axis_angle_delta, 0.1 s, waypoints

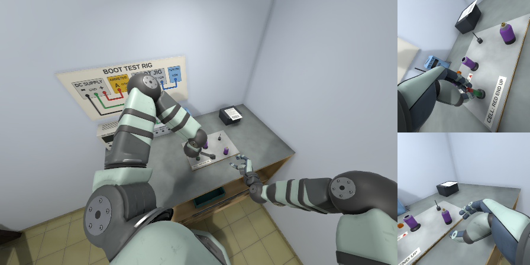R 501 128 75, 11 86 -51, 99 -13 0, 40, tips 13 13 105, 20 66 105, 5 65 105, -8 34 56. L 423 307 66, 0 0 -100, -82 -58 0, 7, tips 12 -28 104, 21 -47 106, 6 -48 105, -9 -34 54. Base. Head 39 47. Camera 117 52 667, 52 42 -74, 63 -78 0

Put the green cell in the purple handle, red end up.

right position: 0.0 0.0 0.0; gripper: 3.9; thumb: 0.0 0.0 0.0; index: 0.0 0.0 0.0; middle: 0.0 -0.1 0.0; ring: 0.0 -0.1 -0.1
left position: 1.4 0.2 3.5; rotation: 0.14 -0.77 0.62 6.8; gripper: 0.0; thumb: 0.1 -0.9 -0.3; index: -0.2 0.6 -0.2; middle: 0.0 0.3 -0.2; ring: 0.0 0.0 -0.3
base: 0.0 0.0 0.0
head: -1.0 0.1
